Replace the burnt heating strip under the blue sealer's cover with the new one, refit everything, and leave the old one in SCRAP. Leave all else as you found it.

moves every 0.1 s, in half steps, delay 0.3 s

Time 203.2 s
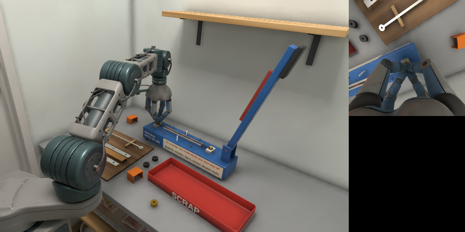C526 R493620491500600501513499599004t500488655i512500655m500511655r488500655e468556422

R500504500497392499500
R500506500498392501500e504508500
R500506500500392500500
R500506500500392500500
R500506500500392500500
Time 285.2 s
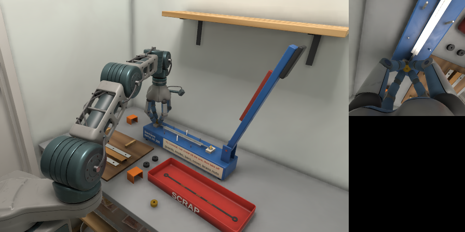C526 R493621491500600500416500446017t500482659i519500659m500518659r482500658e469557423

Rm500487495
hold
R500506500500524500500
R501506502500568500500t500503499i495500498m500493497r504500498e500504500
R501506502500598500500t500504498i493500497m500492496r505500497
R501506502500610500500t500505498i492500496m500491495r506500497e500502500
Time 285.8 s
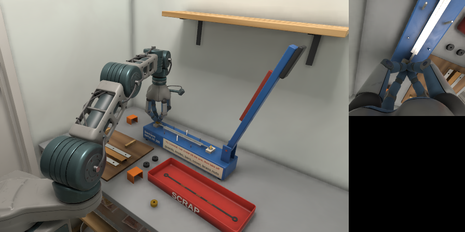C526 R493620491500600500415500448004t500488656i512500656m500511656r488500655e469557423

R501506502500612500500t500506497i491500495m500490494r507500496
R500506500500612500500i490500495m500489494r509500496
R501506502500610500500t500507496i489500493m500487493r510500494
R501506502498610501500t500508496i488500493m500486492r511500494e500498504
R500506500498612501500i486500492m500485491r512500493
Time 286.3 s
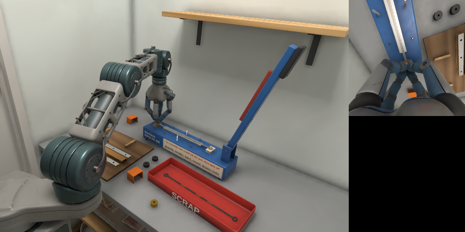C526 R493620491500600501407500536004t500488656i512500656m500511656r488500655e468556423

R500506500500612500500t500509495i485500492m500484491r513500492e499500498
R500506500500612500500t500510495i484500491m500483490r514500492
R500506500500612500500t500511494i483500490m500482489r515500491
R500506500500612500500i482500489m500481488r516500490
R500506500500610500500t500512493i481500488m500480487r517500489
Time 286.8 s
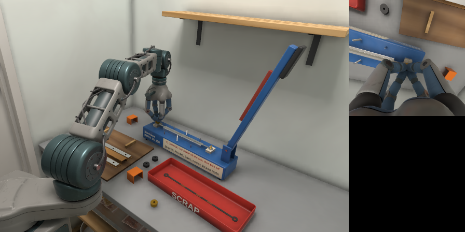C526 R493620491500600500482500598004t500488656i512500656m500511656r488500655e468555423

R500506500501610502500t500513492i480500487m500479486r518500488
R501506502501612502500t500514492i479500486m500478485r520500487e505502502
R501506502500612500500i478500486m500477485
R499506503500612500500t500515491i477500485m500476484r522500486
R499506503500610500500t500516491i476500484m500475483r523500485
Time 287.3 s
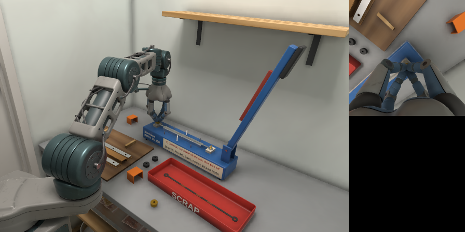C526 R493621491500600501574499567004t500488656i512500656m500511656r488500655e468553423

R501506502500610500500
R501506502500612500500
R501504502500612500500e500500500
R501504502500612500500
R501504502502610499500
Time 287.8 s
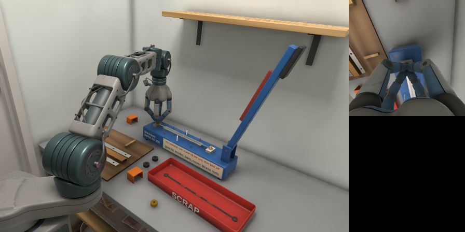C526 R493621491500600500596500471004t500488656i512500656m500511656r488500655e467551424

R501504502502610499500
R501504502500612500500
R501504502500588500500
R501504502500544500500
hold
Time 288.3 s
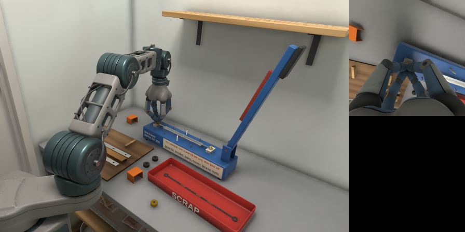C526 R493621491500600500525500403004t500488656i512500656m500511656r488500655e466550424

hold
hold
Rt500514492i478500486m500477485r520500487
Rt500505496i490500493m500490493r509500494
R501506502t500494501i505500500m500505500r495500501
Rt500490502i510500502m500511502r490500503
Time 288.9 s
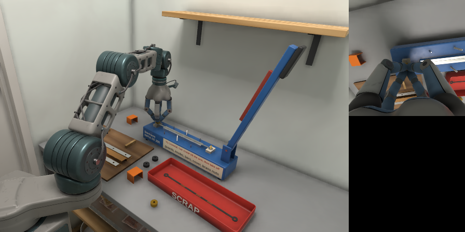C526 R493621491500600500496500400004t500488656i512500656m500511656r488500655e466549424

Rt500489503i511500503m500512503r489500503
Rt500492502i507500502m500513503r491500502
R500502500t500498501m500510503r496500501
Rm500503501r499500500
Rt500501500m500498500r501500500
Rt500501499
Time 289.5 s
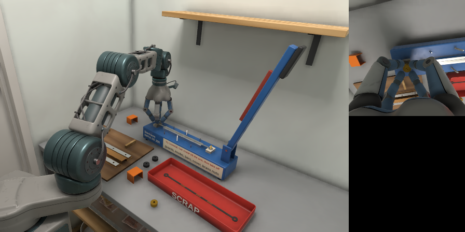C526 R493621491500600500496500400027t500477658i522500657m500523658r478500657e466550424

R500500500500476500500m500497499e502508496
R500500500500432500500
R500500500500402500500
R500500500500392500500
R500500500500390500500
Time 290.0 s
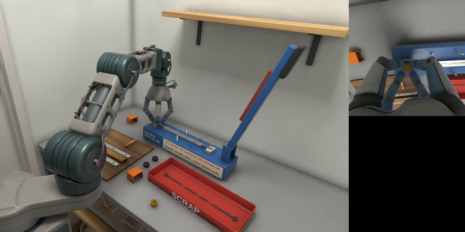C526 R493621491500600500519500402025t500478657i522500657m500522658r478500658e467551424

R502500499500390500500e503508498
R500500500500390500500
R500500500500390500500
R500500500500390500500e503510498
R500500500500390500500
